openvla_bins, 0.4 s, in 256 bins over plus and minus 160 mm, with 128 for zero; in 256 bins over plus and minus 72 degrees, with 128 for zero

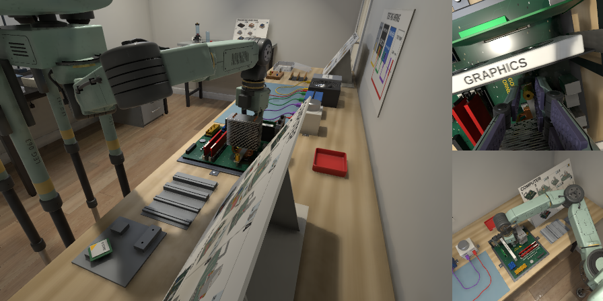R 72 -47 772, -3 88 47, 76 32 -56, 19. Base. Camera 410, 1 -86 -51

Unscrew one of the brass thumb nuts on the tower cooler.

128 128 127 127 129 128 18 128 128 128
